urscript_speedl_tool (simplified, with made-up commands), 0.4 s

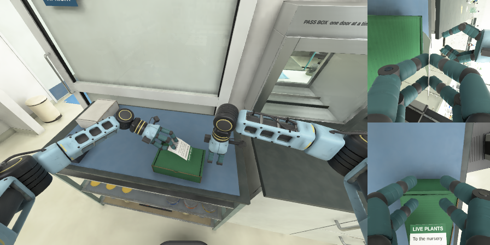R 128 499 298, 0 100 0, -23 0 -97, 30, tips 19 -23 131, 19 23 131, -19 23 131, -19 -23 131. L -44 472 340, 86 47 -20, 46 -88 -11, 0, tips 18 7 130, 19 -5 130, -19 -5 130, -19 6 130. Base. Head 0 45. Camera 1523, 0 71 71, 100 0 0

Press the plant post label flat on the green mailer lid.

right: speedl(in_tool([-0.046, 0.000, 0.009, 0.00, 0.00, 0.00]), a=5)
right: rq_move(187)
right: set_thumb([0.000, 0.000, 0.000])
right: set_index([0.000, 0.000, 0.000])
right: set_middle([0.000, 0.000, 0.000])
right: set_ring([0.000, 0.000, 0.000])
left: speedl(in_tool([-0.004, -0.054, 0.039, 0.00, 0.00, 0.00]), a=5)
left: rq_move(255)
left: set_thumb([0.000, 0.000, 0.000])
left: set_index([0.000, 0.000, 0.000])
left: set_middle([0.000, 0.000, 0.000])
left: set_ring([0.000, 0.000, 0.000])
set_base([0.000, 0.000, 0.000])
set_head([0.00, 0.00])
